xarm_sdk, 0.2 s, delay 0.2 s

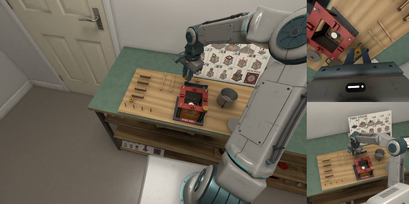R 561 104 167, 0 0 -100, 69 72 0, 24. Camera -5 164 709, 57 11 -81, 19 -98 0
arm.set_servo_cartesian([560.6, 104.3, 167.5, -179.9, 0.1, 136.3])
arm.set_gripper_position(183)

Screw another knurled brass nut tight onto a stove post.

arm.set_servo_cartesian([535.1, 108.9, 176.4, -180.1, 0.1, 171.6])
arm.set_gripper_position(137)
